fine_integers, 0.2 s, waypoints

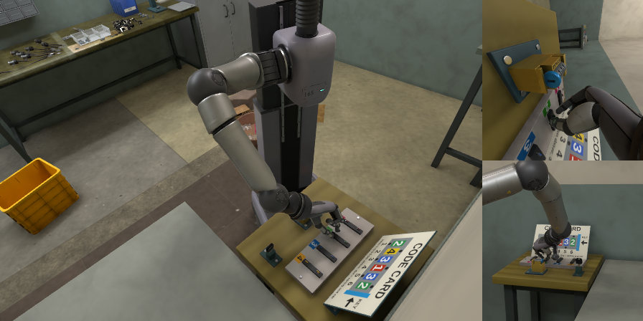R 520 -142 32, 55 27 -79, -31 94 10, 3, tips 13 28 105, 13 50 105, 5 37 62, -8 34 55. Base. Camera 847 -413 695, -70 13 -70, 29 95 -11
52003,-14192,3222,-3555,24755,2603,309,1306,2792,10460,1330,5017,10507,533,3706,6216,-838,3351,5520,0,0,0

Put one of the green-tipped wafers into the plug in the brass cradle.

52039,-14221,3061,-3549,24753,2600,314,1316,2844,10431,1322,5059,10516,532,3690,6200,-836,3369,5512,-5,-5,0
